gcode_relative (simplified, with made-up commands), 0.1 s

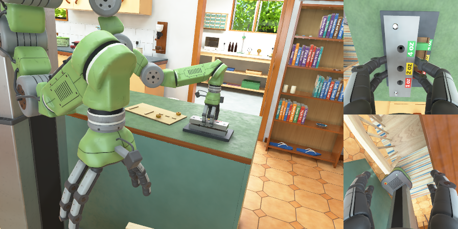R 328 -371 166, 2 0 -100, -62 -79 -1, 126, tips 18 -74 147, 18 74 147, -18 74 147, -18 -74 147. L 531 399 67, 0 -1 -100, 27 96 -1, 49, tips 18 32 146, 18 -33 146, -18 -33 146, -18 32 146. Base. Camera 472 -724 474, -11 94 -33, 99 14 8

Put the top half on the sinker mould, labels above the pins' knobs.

T2 G91 G1 X0.7 Y0.4 Z-2.2 A0.3 B0.1 C0.0 S34.1
